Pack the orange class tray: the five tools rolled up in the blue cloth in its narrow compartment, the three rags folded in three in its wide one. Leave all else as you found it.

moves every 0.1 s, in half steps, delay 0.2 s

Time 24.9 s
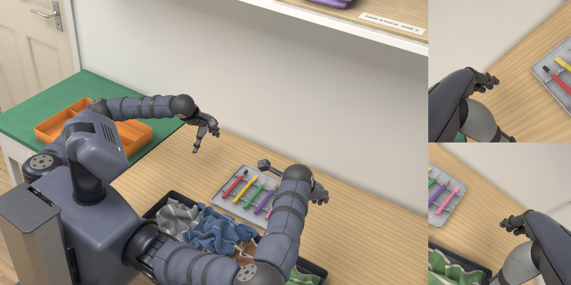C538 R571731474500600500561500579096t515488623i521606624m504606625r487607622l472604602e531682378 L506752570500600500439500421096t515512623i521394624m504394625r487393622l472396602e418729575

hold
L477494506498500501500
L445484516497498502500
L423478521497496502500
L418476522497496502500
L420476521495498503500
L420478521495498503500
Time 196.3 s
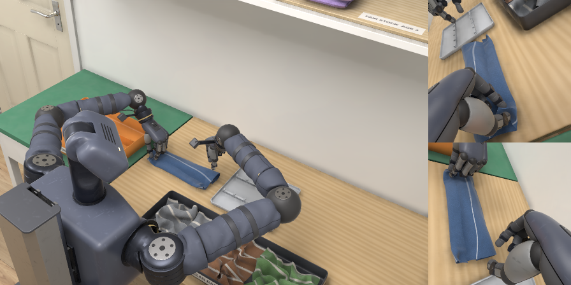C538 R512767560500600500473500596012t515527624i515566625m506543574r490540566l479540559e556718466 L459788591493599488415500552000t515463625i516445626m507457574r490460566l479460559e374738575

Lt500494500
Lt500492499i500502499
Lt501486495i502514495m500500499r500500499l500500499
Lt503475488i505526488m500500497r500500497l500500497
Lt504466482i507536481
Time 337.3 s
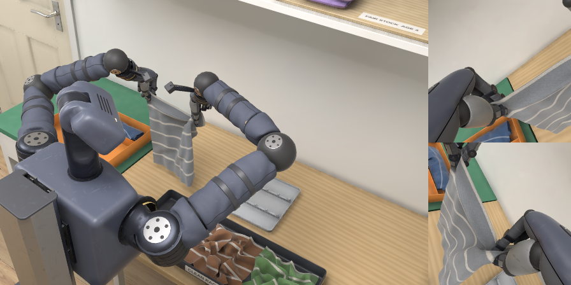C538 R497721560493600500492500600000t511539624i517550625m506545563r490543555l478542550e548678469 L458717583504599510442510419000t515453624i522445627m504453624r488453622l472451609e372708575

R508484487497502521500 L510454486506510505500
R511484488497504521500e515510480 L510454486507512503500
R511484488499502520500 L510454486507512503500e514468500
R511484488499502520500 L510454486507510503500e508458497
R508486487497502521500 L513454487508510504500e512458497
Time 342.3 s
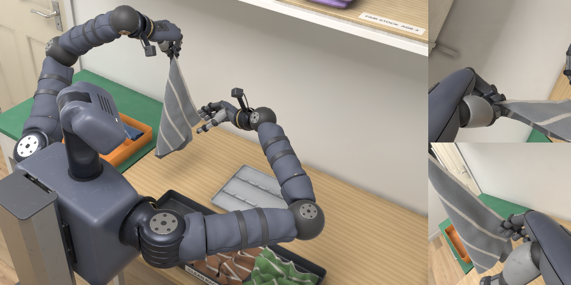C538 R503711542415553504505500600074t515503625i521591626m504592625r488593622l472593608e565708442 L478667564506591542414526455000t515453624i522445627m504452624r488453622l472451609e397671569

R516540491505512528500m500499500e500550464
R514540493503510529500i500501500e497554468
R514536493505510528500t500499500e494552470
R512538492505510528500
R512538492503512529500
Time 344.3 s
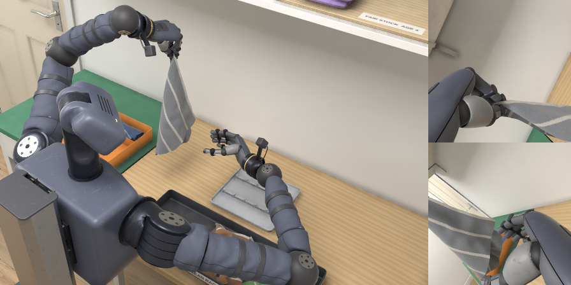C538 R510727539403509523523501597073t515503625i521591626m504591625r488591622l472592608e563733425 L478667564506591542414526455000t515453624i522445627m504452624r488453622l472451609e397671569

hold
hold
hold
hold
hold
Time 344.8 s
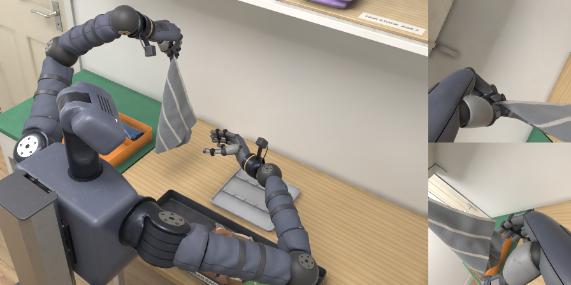C538 R510727539403509523523501597073t515503625i521591626m504591625r488591622l472592608e563733425 L478667564506591542414526455000t515453624i522445627m504452624r488453622l472451609e397671569

hold
hold
hold
hold
hold
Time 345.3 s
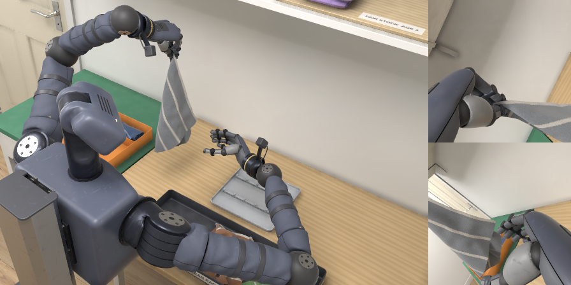C538 R510727539403509523523501597073t515503625i521591626m504591625r488591622l472592608e563733425 L478667564506591542414526455000t515453624i522445627m504452624r488453622l472451609e397671569

hold
hold
hold
hold
hold
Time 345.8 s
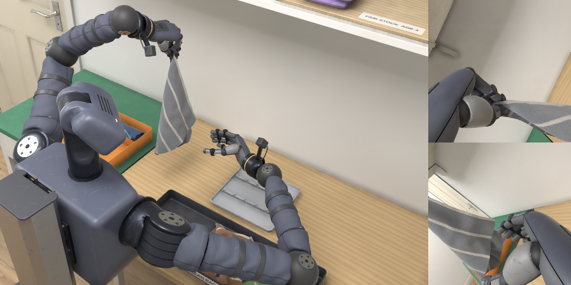C538 R510727539403509523523501597073t515503625i521591626m504591625r488591622l472592608e563733425 L478667564506591542414526455000t515453624i522445627m504452624r488453622l472451609e397671569

hold
hold
hold
hold
hold
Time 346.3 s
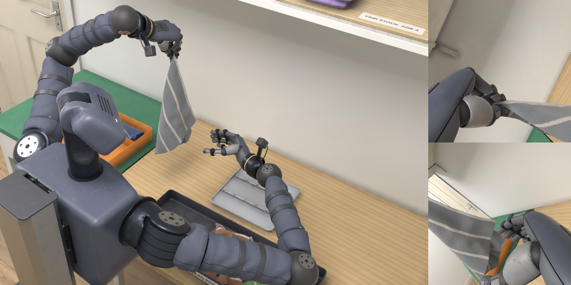C538 R510727539403509523523501597073t515503625i521591626m504591625r488591622l472592608e563733425 L478667564506591542414526455000t515453624i522445627m504452624r488453622l472451609e397671569

hold
hold
hold
hold
hold
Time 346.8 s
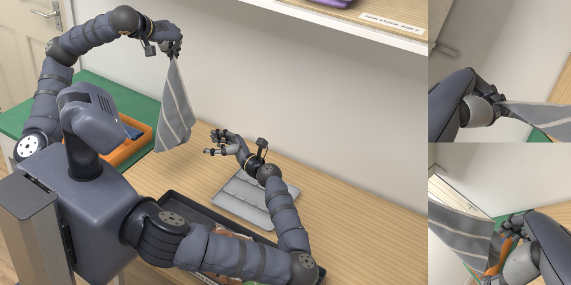C538 R510727539403509523523501597073t515503625i521591626m504591625r488591622l472592608e563733425 L478667564506591542414526455000t515453624i522445627m504452624r488453622l472451609e397671569

hold
hold
hold
hold
R500496507501498497500t500508500i500492500m500492500r500492500l500491501 L498500501502510499500
R502490513500496493500t500503500i500499500m500499500r500494500l500495501 L498500501502520499500
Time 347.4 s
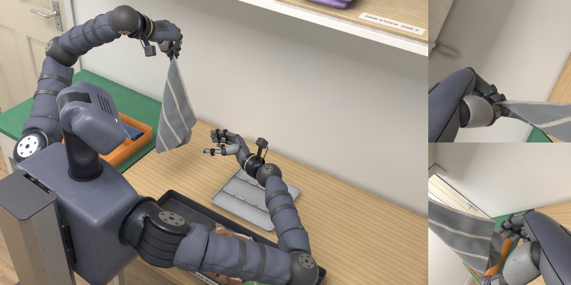C538 R510727539403509523523501597073t515503625i521591626m504591625r488591622l472592608e563733425 L478667564506591542414526455000t515453624i522445627m504452624r488453622l472451609e397671569

R501490516499496491500t500513500i500494500m500496500r500495500l500496501 L497500502500524500500
R501490516497496492500t500503500i500496500m500495500r500496500l500497500 L497500502498524501500
R502490513498494494500t500503500i500496500m500495500r500496500 L497498499499522498500
R503490512500494493500t500501500i500496500m500495500 L499498498499522498500
R505488514499496491500t500509499i500496500m500499500 L500500500500524500500e485514506
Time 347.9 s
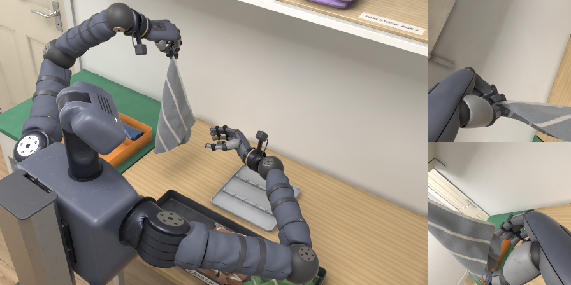C538 R510725542403514520520500598058t515512625i521585626m504586625r488585622l472586609e563730430 L478667564512591541408526470000t515453624i522445627m504452624r488453622l472451609e394675571

R501488516499496491500t501520497i500490499m500496499 L498500501500524500500
R500490514500494493500t500502500i500498500m500498500 L497500502500522500500
R502490513500494493500t500493500i500501500m500499500 L498500501500522500500
R503490515498496494500 L500500500500524500500
R503490515497496492500i500502500 L498500501500524500500
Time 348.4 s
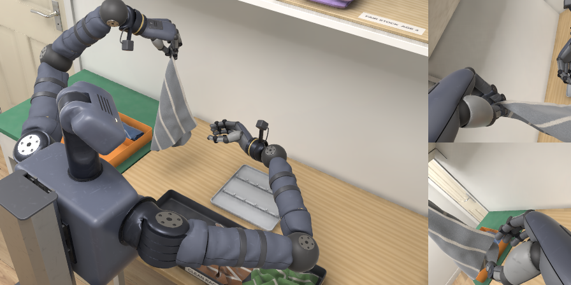C538 R511723545403521515515500599038t516525623i521576625m504580625r488581622l472583609e564727436 L478667564521591537404526490000t515453624i522445627m504452624r488453622l472451609e390680573

R503490515499494491500 L497500499500524500500
R500488514500494493500 L497500499500522500500
R502490513500496493500 L498500501500522500500
R502490513499496491500 L500500500498524501500
R503490515499496491500 L500498500500524500500
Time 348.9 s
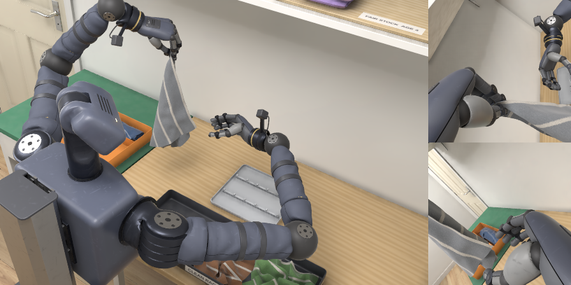C538 R512720549404528509510500600052t515513624i521580625m504580625r488581622l472583609e563723442 L478667564528590532404526511000t515453624i522446627m504452624r488453622l472451609e389684574

R500490514498494494500 L498500501500522500500
R501494509
L500500500500504500500
R501498497502500499500
hold
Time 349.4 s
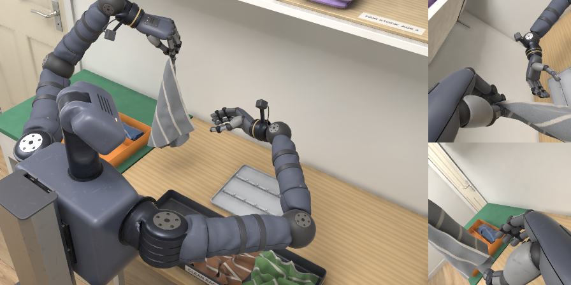C538 R512718553406534505506501600052t515513624i521580625m504580625r488581622l472583609e563720448 L478667564534591526408526529000t515453624i522446627m504452624r488453622l472451609e390687575

R500500500
hold
hold
hold
hold
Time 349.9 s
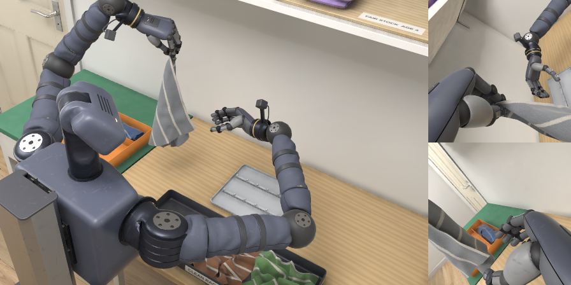C538 R512718552406534505506500600052t515513624i521580625m504580625r488581622l472583609e563720448 L478667564534591526408526529000t515453624i522446627m504452624r488453622l472451609e390687575

hold
hold
hold
hold
hold
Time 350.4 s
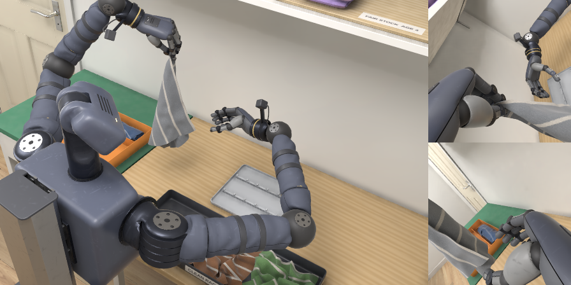C538 R512718552406534505506500600052t515513624i521580625m504580625r488581622l472583609e563720448 L478667564534591526408526529000t515453624i522446627m504452624r488453622l472451609e390687575

hold
hold
hold
hold
hold
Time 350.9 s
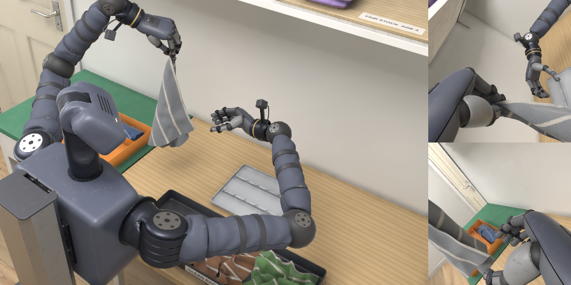C538 R512718552406534505506500600052t515513624i521580625m504580625r488581622l472583609e563720448 L478667564534591526408526529000t515453624i522446627m504452624r488453622l472451609e390687575

hold
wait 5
R485504503t500503500i500497500m500498500r500497500l500497500
R472510505t500505500i500495500m500495500r500495500l500494500
R465512505i500495500r500495500
R465512505t500505500i500495500m500495500r500495500l500494500
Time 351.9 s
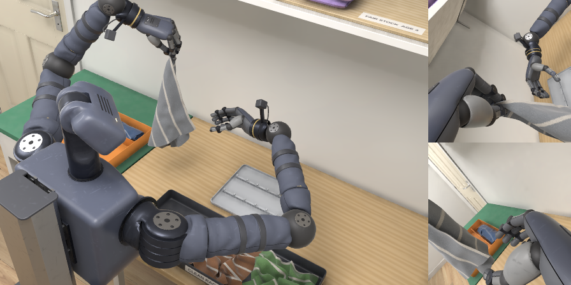C538 R511719553406534505506500600051t515513624i521580625m504580625r488581622l472582609e563720448 L478667564534591526408526529000t515453624i522446627m504452624r488453622l472451609e390687575

R465512505i500495500m500495500r500495500l500496500
R466512507t500503500r500495500
R466512507t499503500
R467512505t500501500i500499500
R466512504t500506499i500496499m500498499
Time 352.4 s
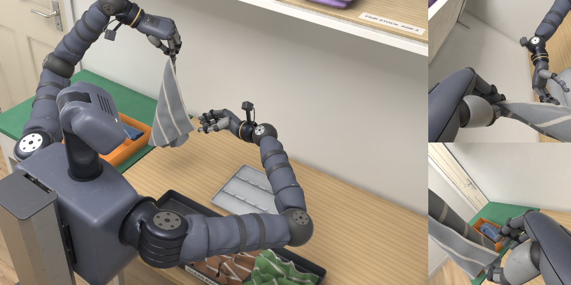C538 R502722554406534505506500600037t516520624i521572625m504572625r488573622l472574609e562722450 L478667564534591526408526529000t515453624i522446627m504452624r488453622l472451609e390687575

R469510504t500501500i500499500m500499500
R479506502t500505500i500497500m500498500
Rt500499501i500502501m500501501
R500500500i500502500
hold
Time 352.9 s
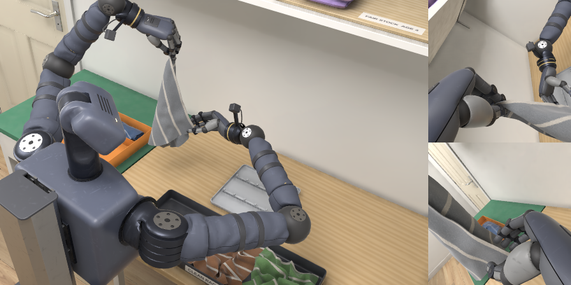C538 R494725556406534505506500600031t515524624i521569625m504570625r488571622l472574609e561723453 L478667564534591526408526529000t515453624i522446627m504452624r488453622l472451609e390687575

Rt500504500i500494500m500495500r500495500l500495500
Rt500505500i500495500r500494500
Rt500505500i500495500m500494500r500494500l501495500
Rt500504500i500494500m500495500r500494500l501495500
Rt500504500m500495500r500494500l500495500
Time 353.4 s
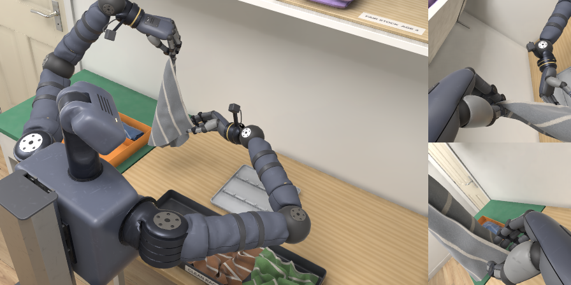C538 R494725556406534505506500600026t515526624i521566626m504567626r488568622l472570609e561723453 L478667564534591526408526529000t515453624i522446627m504452624r488453622l472451609e390687575

Rt500504500i500494500m500494500r500494500l500495500
Rt500504500i500494500m500494500r500494500l500495500
Rt500504500i500494500m500494500r500494500l500495500
Rt499505500i500494500m500494500r500494500l500495500
Rt499505500i500493500m500494500r500494499l500495500
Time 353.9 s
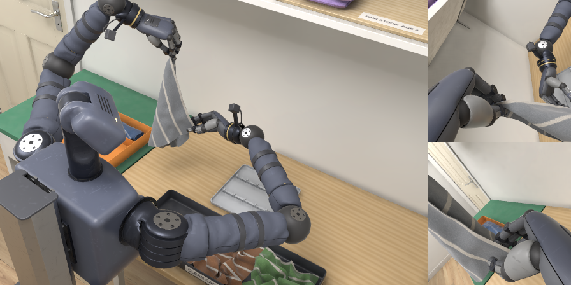C538 R494725556406534505506500600012t516532624i521559626m504559626r488559622l472563609e561723453 L478667564534591526408526529000t515453624i522446627m504452624r488453622l472451609e390687575

Rt500505500m500495500l500495500
Rt500505500r500498500l500495500
Rt500506499i500494498m500494499r500496500l500495500
Rt500507499r500496500l500495500
Rt501509498i499494498m500496498l501495500
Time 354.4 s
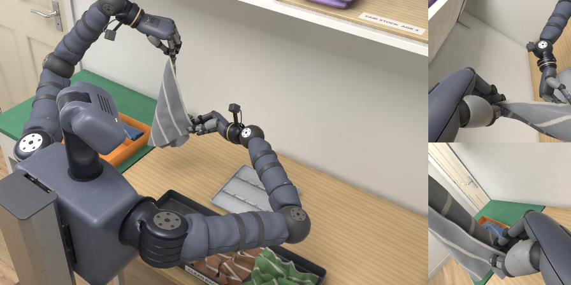C538 R494725556406534505506500600000t515537625i521552626m504552626r488551621l472555609e561723453 L478667564534591526408526529000t515453624i522446627m504452624r488453622l472451609e390687575

Rt502521492i498488495m500493495
Rt504533485i497482492m501490494
Rt505536482i498479490m501488493l500499500
Rt504534483m501490495
hold
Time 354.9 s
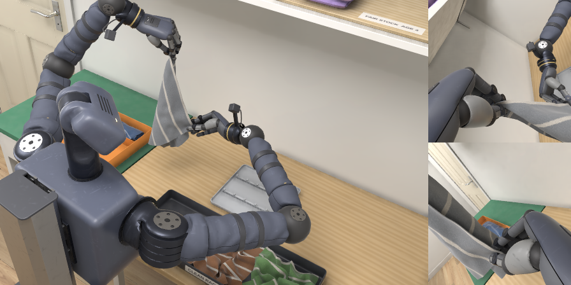C538 R494725556406534505506500600000t515540625i522552626m503550625r488547621l473549609e561723453 L478667564534591526408526529000t515453624i522446627m504452624r488453622l472451609e390687575

hold
Ri498478490
hold
hold
hold
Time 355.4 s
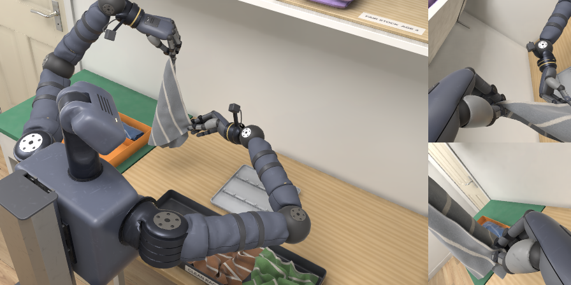C538 R494725556406534505506500600000t514543624i521552626m502549625r488547621l472549609e561723453 L478667564534591526408526529000t515453624i522446627m504452624r488453622l472451609e390687575

hold
hold
hold
hold
hold
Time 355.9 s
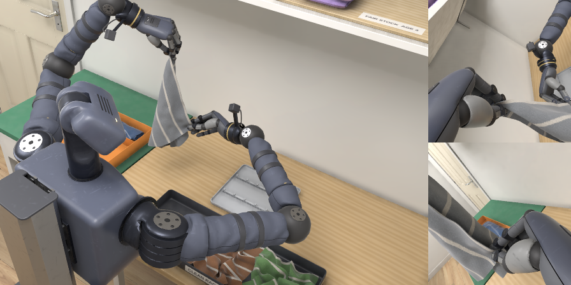C538 R494725556406534505506500600000t514544624i522552626m502548625r488547621l472549609e561723453 L478667564534591526408526529000t515453624i522446627m504452624r488453622l472451609e390687575

hold
hold
hold
hold
hold
